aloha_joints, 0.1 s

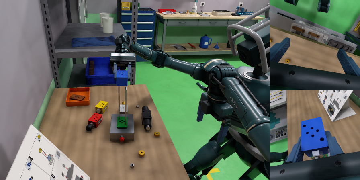R joints 92 54 -62 81 -52 75 -42, 539 -200 281, 23 83 -51, 96 -27 0, 46. L joints 104 32 -68 124 117 -106 98, 290 94 187, 0 0 -100, 0 100 0, 110. Torso joints 253. Base. Camera 734 556 646, -28 -83 -48, -95 30 3
[1.822, 0.565, -1.194, 2.163, 2.050, -1.856, 1.710, 1.00, 1.600, 0.947, -1.084, 1.414, -0.910, 1.313, -0.741, 0.42, 0.253, 0.000, 0.000, 0.000]

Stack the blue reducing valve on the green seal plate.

[1.822, 0.566, -1.193, 2.166, 2.051, -1.855, 1.711, 1.00, 1.580, 0.960, -1.080, 1.430, -0.903, 1.299, -0.751, 0.33, 0.253, 0.000, 0.000, 0.000]
